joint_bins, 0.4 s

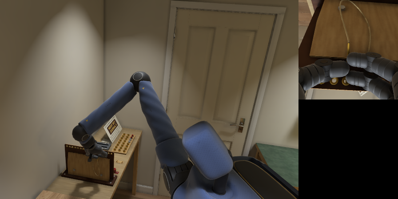R joints -11 125 -16 121 -82 -5 146, 396 -815 207, -26 -57 -78, 91 -42 0, 0, tips 0 -10 159, 15 7 160, -15 7 160. Torso joints 645. Base. Camera 442 475 1073, -26 -91 -33, -97 25 7

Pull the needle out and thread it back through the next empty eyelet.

97 139 137 130 125 118 149 0 128 126 129 128 129 128 128 130 130 129 128 128 128
